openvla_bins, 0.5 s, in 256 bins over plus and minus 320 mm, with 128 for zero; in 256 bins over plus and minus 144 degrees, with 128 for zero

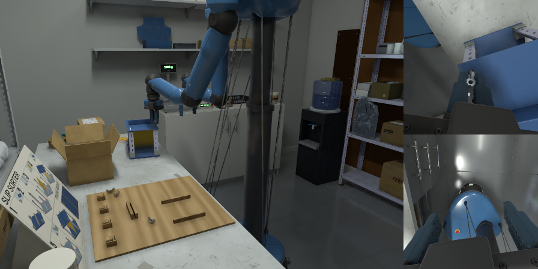R -90 -140 1847, 0 96 28, 79 -17 59, 94. L -259 -71 1561, 1 96 28, -97 -6 22, 13. Base. Camera 573, 0 -96 -28

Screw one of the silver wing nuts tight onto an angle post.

128 128 128 128 128 128 255 128 131 129 128 107 122 0 128 128 128
